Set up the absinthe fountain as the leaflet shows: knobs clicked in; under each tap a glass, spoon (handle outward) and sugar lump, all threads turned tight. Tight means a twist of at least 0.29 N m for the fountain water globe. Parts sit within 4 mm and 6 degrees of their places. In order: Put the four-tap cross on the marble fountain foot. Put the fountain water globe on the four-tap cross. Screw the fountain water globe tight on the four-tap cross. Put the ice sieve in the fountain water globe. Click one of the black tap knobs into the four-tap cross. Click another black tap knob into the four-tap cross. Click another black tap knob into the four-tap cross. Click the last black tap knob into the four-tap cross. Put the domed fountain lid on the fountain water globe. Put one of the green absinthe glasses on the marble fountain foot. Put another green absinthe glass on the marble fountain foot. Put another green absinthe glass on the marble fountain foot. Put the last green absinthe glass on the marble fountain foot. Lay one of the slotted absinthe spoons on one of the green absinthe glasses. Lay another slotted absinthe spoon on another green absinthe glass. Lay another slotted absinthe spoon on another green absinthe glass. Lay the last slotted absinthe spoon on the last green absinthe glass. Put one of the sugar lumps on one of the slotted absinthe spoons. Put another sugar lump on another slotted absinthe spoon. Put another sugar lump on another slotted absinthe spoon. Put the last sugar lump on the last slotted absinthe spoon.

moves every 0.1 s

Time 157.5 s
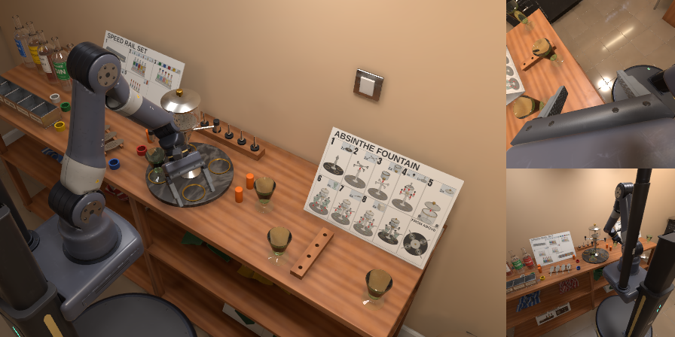C545 R464775492537574443416500445096e412659491

R565512485499505499500
R565511485499505498500
R565511485499504498500
R565511485498504499500
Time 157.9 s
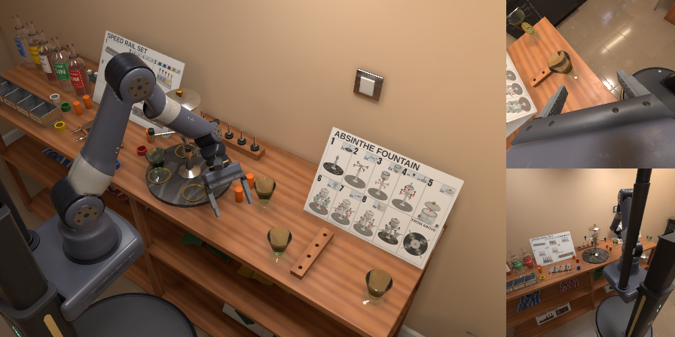C545 R492780486533573440412500452096e430668493

R562511485498504499500
R557510486499504498500
R549509488499504498500
R535506492
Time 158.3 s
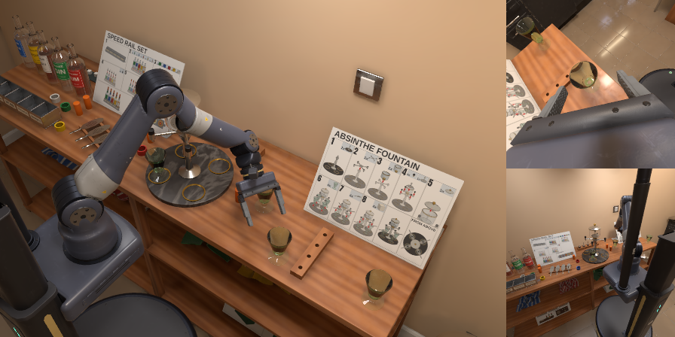C545 R515784481530571436409500458096e446678492

R523504495500501499500
R511502497
hold
hold
hold
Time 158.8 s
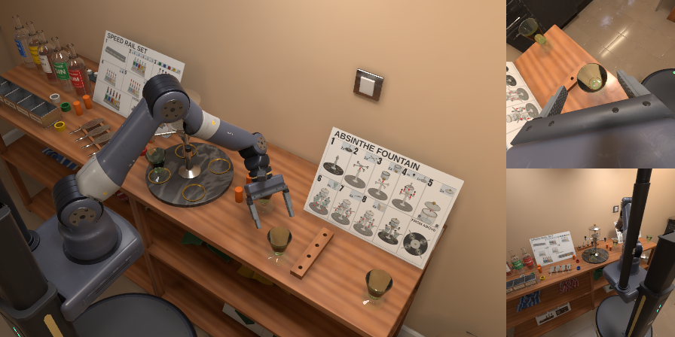C545 R519785480530571436409500458096e450682492

R500499499
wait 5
R499500501
hold
hold
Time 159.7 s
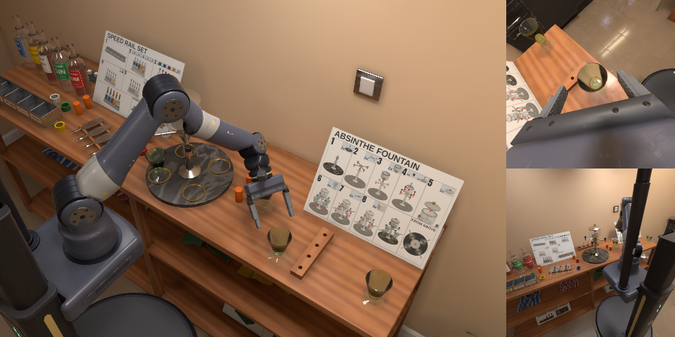C545 R519785480530571436409500458096e450682492

R499499499
hold
R499501499
R501507495
R504514490
R505519487
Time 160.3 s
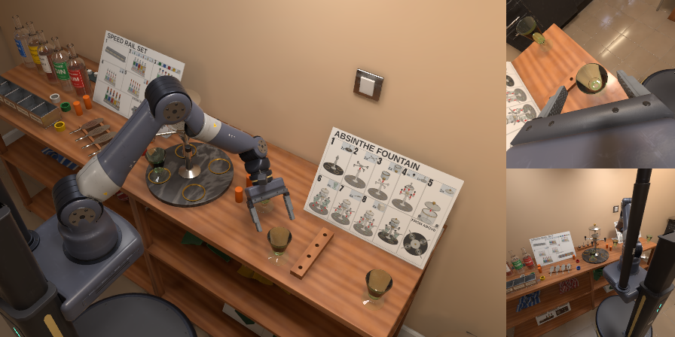C545 R520788478530571436409500458096e452684491

R505520486
R505518487
R504515489
R503510493500500500500
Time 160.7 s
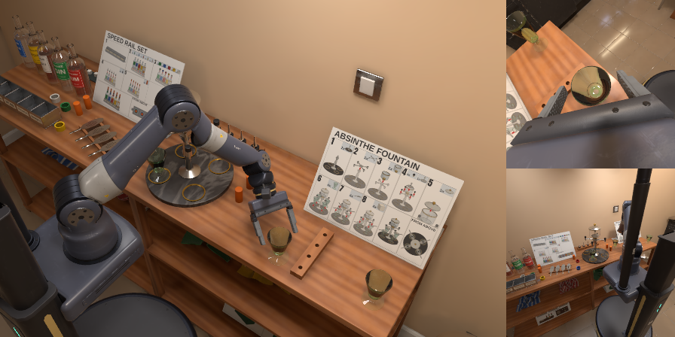C545 R522796473530571436409500458096e456688490

R501506495
R500503497
hold
hold
R499499500500500500468
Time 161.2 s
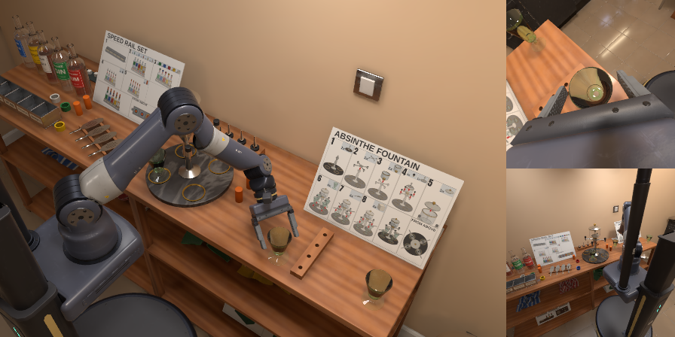C545 R523798471530571436409500458096e458690489

hold
hold
hold
hold
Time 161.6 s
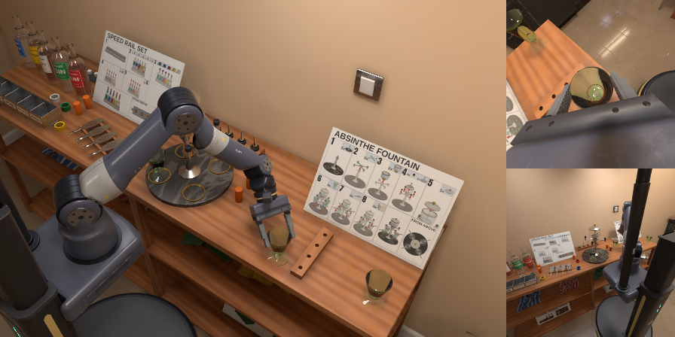C545 R523798471530571436409500458073e458690489

hold
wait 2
R499491500500500500490
R499482500
R497475502500503500500
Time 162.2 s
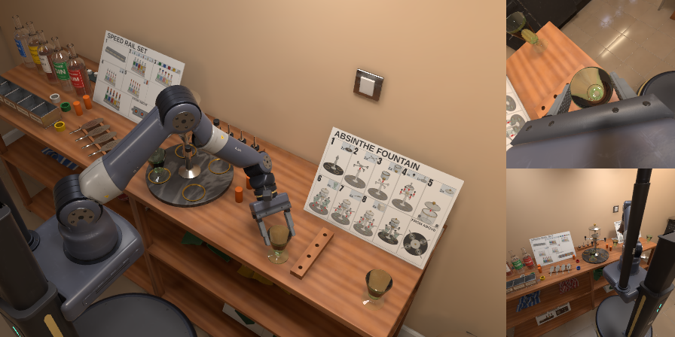C545 R523795472530571436409500458072e456687489

R493473504500507500500
R485477510500514500500
R477484516500521500500
R470491523499529499500
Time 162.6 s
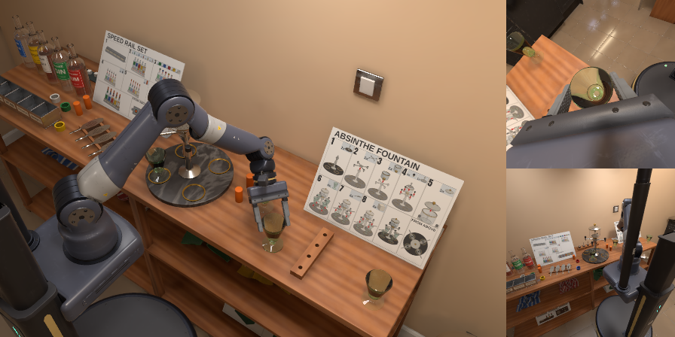C545 R516785476516571432403500477072e453684491

R465496527499533499500
R462499530500535500500
R460501531500536500500
R459501533500537500500
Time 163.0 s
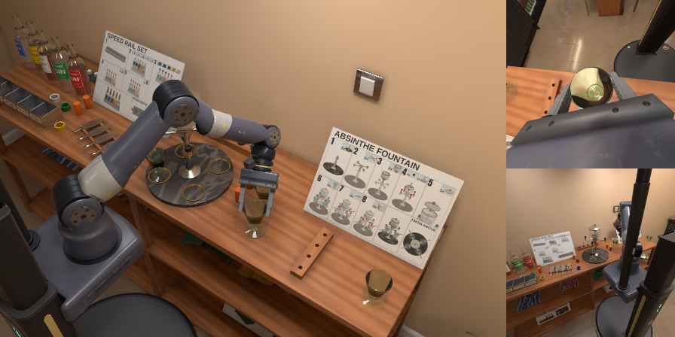C545 R500784489480571432404500528072e454690497

R460500534500537500500
R460500534500537500500
R461501534500537500500
R461501535500537500500
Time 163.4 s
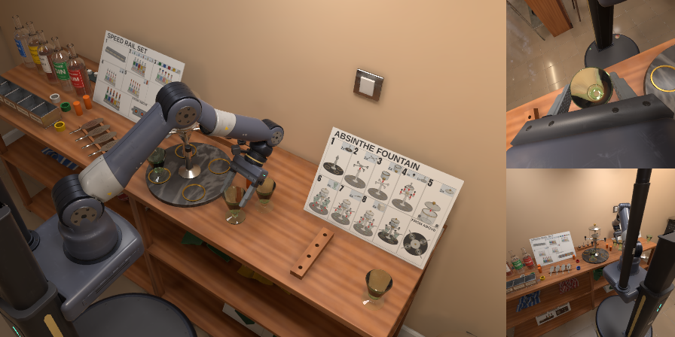C545 R484785504448571452432500574072e455693499

R462501536500537500500
R463500536500537500500
R464501536500537500500
R464502535500536500500
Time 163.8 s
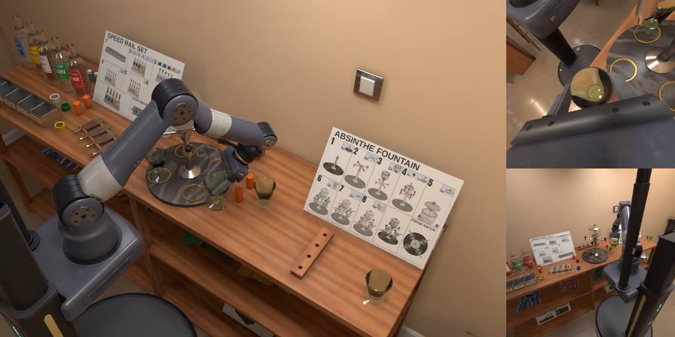C545 R467785520431571486481500598072e453688497

R466502533500535500500
R470502530500531500500
R474503525500525500500
R479505517500517500500
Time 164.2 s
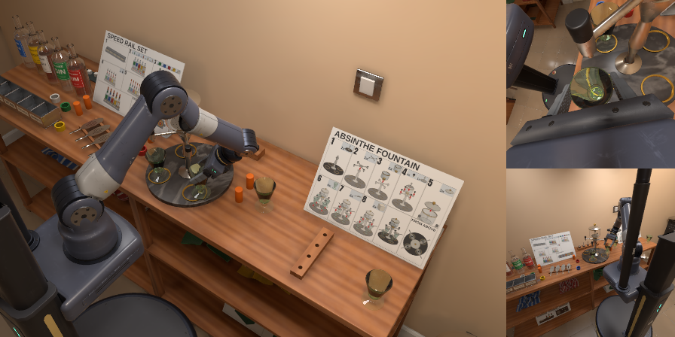C545 R454787534431570518525500597072e447681495

R484505511500510500500
R489505506500505500500
R492505503
R494503501
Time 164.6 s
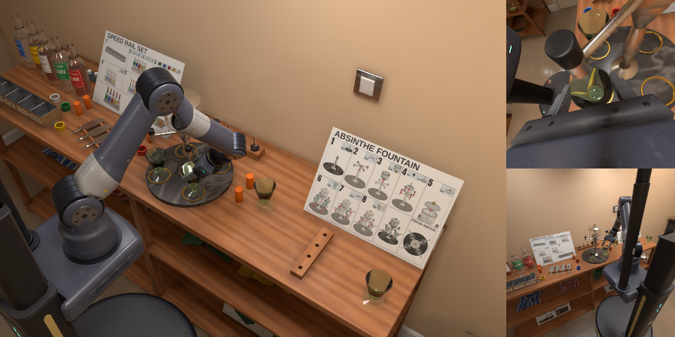C545 R449789537433570524535500594072e445680496

R496502500
hold
hold
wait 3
R500500501
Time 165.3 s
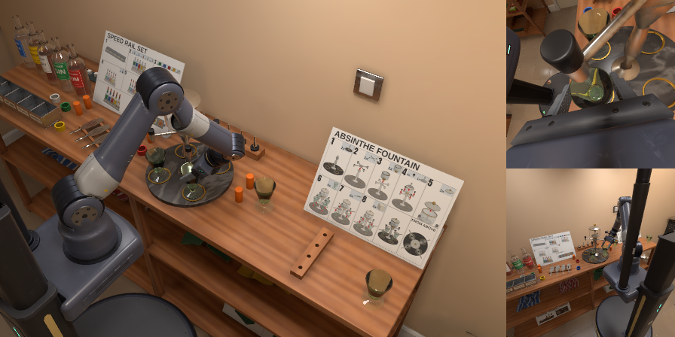C545 R448790537433570524535500594072e445680497

R500502503
R500504503
R500505502
R499505501
